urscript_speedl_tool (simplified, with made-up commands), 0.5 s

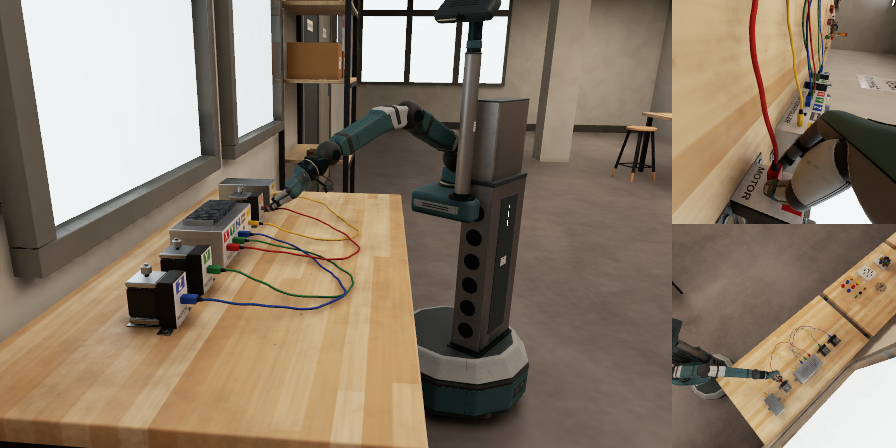R -180 389 1444, -79 61 4, -6 -2 -100, 4, tips 16 33 124, 16 60 125, 7 44 64. Base. Camera 439, 0 29 96, 100 -1 0

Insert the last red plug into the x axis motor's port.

speedl(in_tool([-0.004, 0.000, 0.006, -0.06, -0.21, -0.05]), a=5)
rq_move(255)
set_thumb([0.000, 0.012, -0.004])
set_index([0.002, -0.011, -0.004])
set_middle([0.000, 0.002, -0.002])
set_base([0.000, 0.000, 0.000])
